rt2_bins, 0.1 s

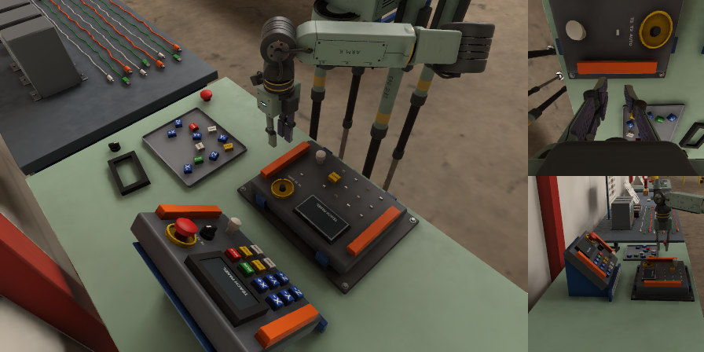R 537 101 120, 0 0 -100, 100 -4 0, 27. Base. Camera 962 545 716, -41 -49 -77, -74 67 -3

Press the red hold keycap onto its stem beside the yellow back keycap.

0 134 106 128 128 128 128 197 128 128 128
